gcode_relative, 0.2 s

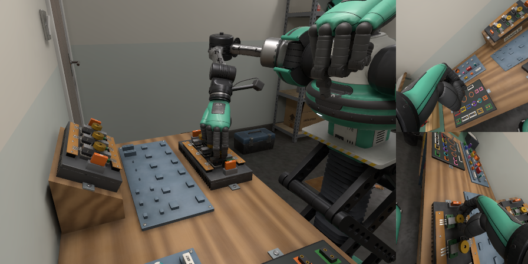R 430 -63 69, 0 -1 -100, 56 83 -1, 15, tips 10 34 123, 25 64 125, 6 63 125, -10 43 56, -22 42 51. L 432 243 305, 0 0 -100, -100 1 0, 0, tips 21 -44 81, 17 -48 125, 6 -43 74, -10 -40 66, -22 -38 60. Base. Camera 736 500 387, -36 -85 -38, -92 39 0

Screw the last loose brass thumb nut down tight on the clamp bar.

T1 G91 G1 X0.0 Y0.0 Z0.0 A0.0 B0.0 C0.0 S1.3
T1 M100 (thumb) -15.0 -24.4 10.3
T1 M100 (index) 3.9 12.7 5.1
T1 M100 (middle) 0.3 16.2 7.5
T1 M100 (ring) 0.4 -1.7 0.3
